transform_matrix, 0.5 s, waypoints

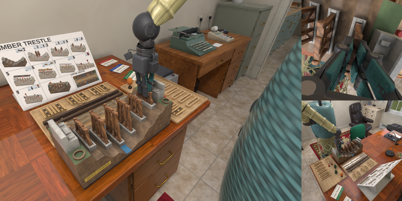R 577 3 168, 0 0 -100, 18 -98 0, 9. Base. Camera 111 330 525, 64 -50 -58, -59 -81 4
matrix: 0.984 0.177 0.001 0.577 0.177 -0.984 -0.004 0.003 0.001 0.004 -1.000 0.168; gripper: 0.009
base: 0.000 0.000 0.000

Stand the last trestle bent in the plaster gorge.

matrix: 0.984 0.176 0.002 0.577 0.176 -0.984 -0.003 0.003 0.001 0.003 -1.000 0.160; gripper: 0.005
base: 0.000 0.000 0.001
